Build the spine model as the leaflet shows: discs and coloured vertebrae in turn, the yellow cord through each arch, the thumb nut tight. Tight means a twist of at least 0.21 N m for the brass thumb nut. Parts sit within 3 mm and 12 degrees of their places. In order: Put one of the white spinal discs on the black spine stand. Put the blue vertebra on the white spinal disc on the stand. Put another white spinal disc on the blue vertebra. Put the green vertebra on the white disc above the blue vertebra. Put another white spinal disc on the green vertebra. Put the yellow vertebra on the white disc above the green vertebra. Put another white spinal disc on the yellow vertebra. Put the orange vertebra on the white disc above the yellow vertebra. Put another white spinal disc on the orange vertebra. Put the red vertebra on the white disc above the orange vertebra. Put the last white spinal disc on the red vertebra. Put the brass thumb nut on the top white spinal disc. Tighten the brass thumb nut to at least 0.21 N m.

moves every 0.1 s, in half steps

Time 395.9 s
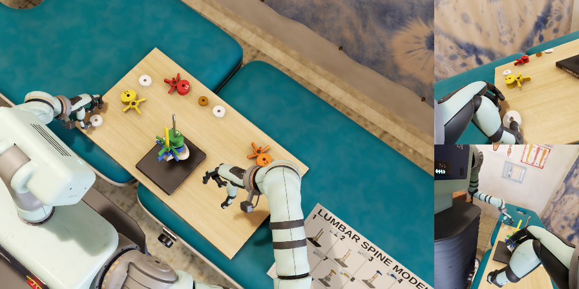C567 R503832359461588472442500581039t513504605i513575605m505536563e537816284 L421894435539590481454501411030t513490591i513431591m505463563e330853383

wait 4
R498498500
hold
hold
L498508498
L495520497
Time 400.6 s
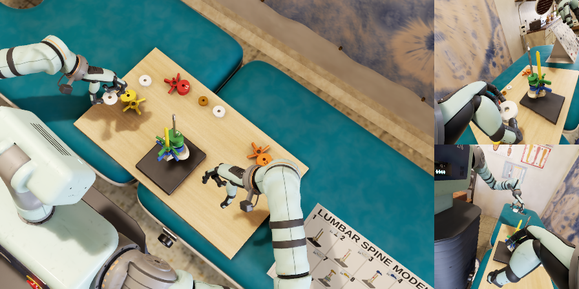C567 R503832359462588472441500581039t513504605i513575605m505536563e537816284 L439847426516590460407500463022t514485591i514439592m505463559e337830427

L567416468500548498500e594462573
L573422465500548498500e611466563
L578430462498550500500e622472551
L584440459498550500500
L589452456500550498500
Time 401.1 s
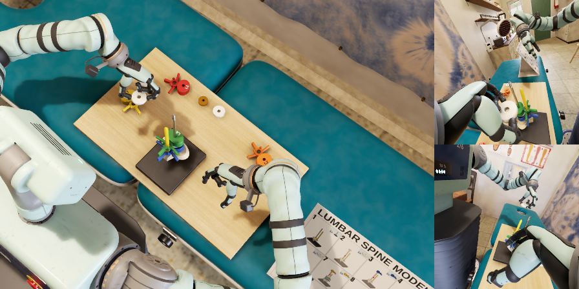C567 R503832359462588472441500581039t513504605i513575605m505536563e537816284 L460829416496590457400500509022t514485591i514439592m505463559e368820443

L589466454500550498500
L581482457500544498500
L568496464500536498500e600496482
L544508475502524498500e565506481
L522514485502512498500e534510485
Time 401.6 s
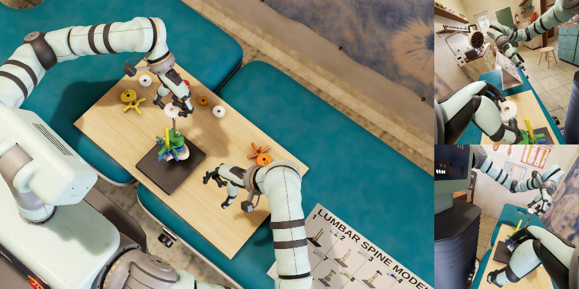C567 R503832359461588472441500581039t513504605i513575605m505536563e537816284 L478827407482590461409500542022t514485591i514439592m505463559e397816442

L505512495
L498508498
hold
hold
hold
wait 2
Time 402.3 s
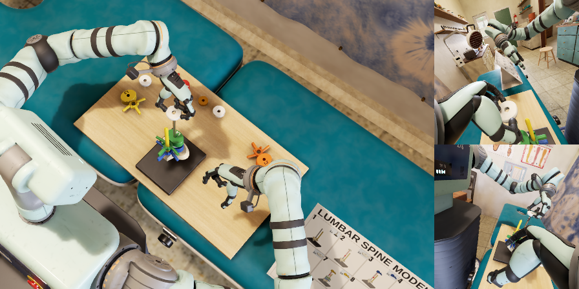C567 R503832359461588472441500581039t513504605i513575605m505536563e537816284 L478829406482590461409501542022t514485591i514439592m505463559e398818441

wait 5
L496498501
hold
hold
hold
L498500500t501498500i500503499m500500499
L498506500
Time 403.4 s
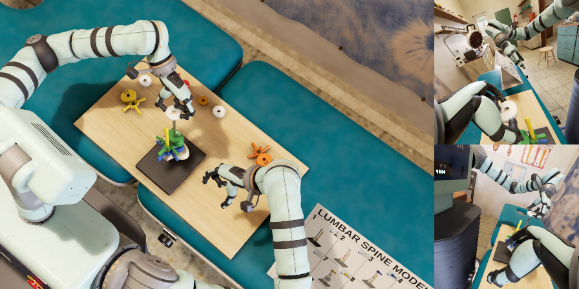C567 R503832359461588472441500581039t513504605i513575605m505536563e537816284 L478829407482590461409501542021t514485591i514439592m505463559e398818441

L498506500
L498504498m500500499
L498504498
L496504499
L496504499
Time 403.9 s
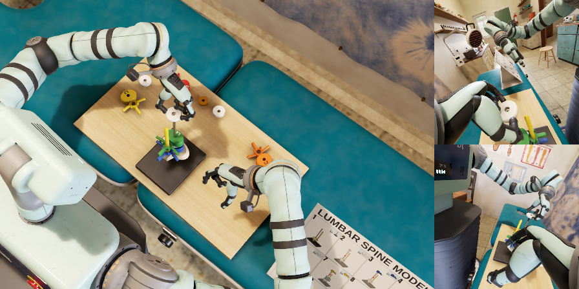C567 R503832359461588472441500581039t513504605i513575605m505536563e537816284 L478832407482590461409501542021t515485591i514439591m505463557e398820440

L498506500
L498510500
L498514498
L498520498
L498526498
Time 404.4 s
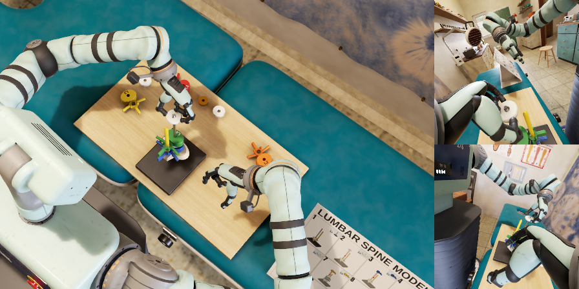C567 R503832359461588472441500581039t513504605i513575605m505536563e537816284 L478836407482590461409501542021t515485591i514439591m505463557e397822439

L496534499
L496542501
L498550500
L498556500
L498562498e497540476
